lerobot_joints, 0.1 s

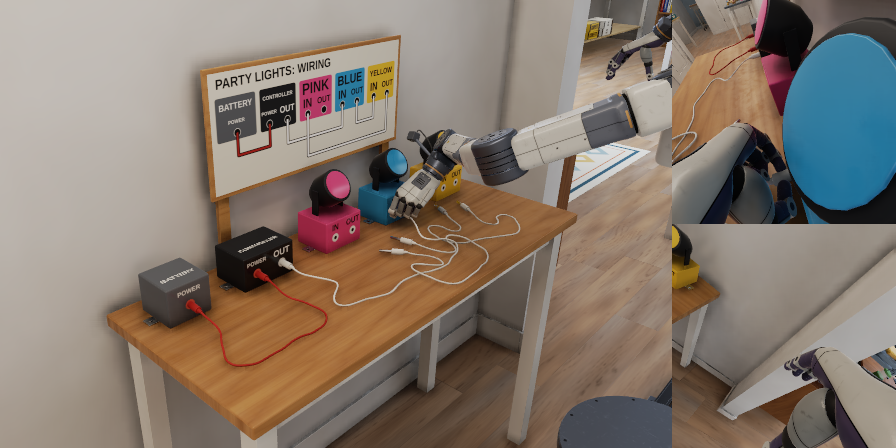R joints -10 60 48 130 72 -100 16, 376 -442 1110, 0 0 -100, 100 0 0, 96, tips 15 -12 123, 21 106 124, 4 106 125, -13 107 122, -28 104 102. L joints 61 27 -82 70 30 -92 148, 658 263 825, 36 -1 -93, 5 -100 3, 2, tips 16 -34 106, 18 -58 108, 7 -45 62, -10 -43 56, -22 -42 50. Torso joints 736. Base. Camera -233 1503 1519, 60 -67 -43, -74 -67 1
{"right_j1.pos": -9.7, "right_j2.pos": 59.7, "right_j3.pos": 47.5, "right_j4.pos": 130.0, "right_j5.pos": 72.3, "right_j6.pos": -100.4, "right_j7.pos": 16.0, "right_grip.pos": 100, "right_thumb_x.pos": 14.9, "right_thumb_y.pos": -12.0, "right_thumb_z.pos": 123.1, "right_index_x.pos": 21.1, "right_index_y.pos": 105.6, "right_index_z.pos": 124.2, "right_middle_x.pos": 3.9, "right_middle_y.pos": 106.3, "right_middle_z.pos": 125.3, "right_ring_x.pos": -12.5, "right_ring_y.pos": 106.7, "right_ring_z.pos": 121.6, "right_little_x.pos": -28.2, "right_little_y.pos": 104.4, "right_little_z.pos": 102.2, "left_j1.pos": 60.9, "left_j2.pos": 27.0, "left_j3.pos": -81.7, "left_j4.pos": 70.2, "left_j5.pos": 29.8, "left_j6.pos": -92.3, "left_j7.pos": 148.0, "left_grip.pos": 2, "left_thumb_x.pos": 16.0, "left_thumb_y.pos": -34.4, "left_thumb_z.pos": 105.9, "left_index_x.pos": 18.4, "left_index_y.pos": -57.9, "left_index_z.pos": 107.5, "left_middle_x.pos": 6.6, "left_middle_y.pos": -44.9, "left_middle_z.pos": 62.5, "left_ring_x.pos": -10.1, "left_ring_y.pos": -42.9, "left_ring_z.pos": 55.8, "left_little_x.pos": -22.0, "left_little_y.pos": -41.9, "left_little_z.pos": 50.4, "t1.pos": 736.3, "forward.pos": 0.0, "left.pos": 0.0, "turn_left.pos": 0.0}

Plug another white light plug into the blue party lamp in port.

{"right_j1.pos": -9.7, "right_j2.pos": 59.7, "right_j3.pos": 47.5, "right_j4.pos": 130.0, "right_j5.pos": 72.3, "right_j6.pos": -100.4, "right_j7.pos": 16.0, "right_grip.pos": 100, "right_thumb_x.pos": 14.9, "right_thumb_y.pos": -12.0, "right_thumb_z.pos": 123.1, "right_index_x.pos": 21.1, "right_index_y.pos": 105.6, "right_index_z.pos": 124.3, "right_middle_x.pos": 3.9, "right_middle_y.pos": 106.3, "right_middle_z.pos": 125.3, "right_ring_x.pos": -12.6, "right_ring_y.pos": 106.7, "right_ring_z.pos": 121.6, "right_little_x.pos": -28.2, "right_little_y.pos": 104.3, "right_little_z.pos": 102.2, "left_j1.pos": 60.9, "left_j2.pos": 26.6, "left_j3.pos": -81.6, "left_j4.pos": 69.6, "left_j5.pos": 29.7, "left_j6.pos": -92.1, "left_j7.pos": 147.9, "left_grip.pos": 8, "left_thumb_x.pos": 16.1, "left_thumb_y.pos": -29.3, "left_thumb_z.pos": 105.8, "left_index_x.pos": 17.4, "left_index_y.pos": -63.0, "left_index_z.pos": 106.9, "left_middle_x.pos": 6.6, "left_middle_y.pos": -44.6, "left_middle_z.pos": 63.1, "left_ring_x.pos": -10.1, "left_ring_y.pos": -42.6, "left_ring_z.pos": 56.0, "left_little_x.pos": -21.4, "left_little_y.pos": -41.6, "left_little_z.pos": 50.7, "t1.pos": 736.3, "forward.pos": 0.0, "left.pos": -0.1, "turn_left.pos": 0.0}
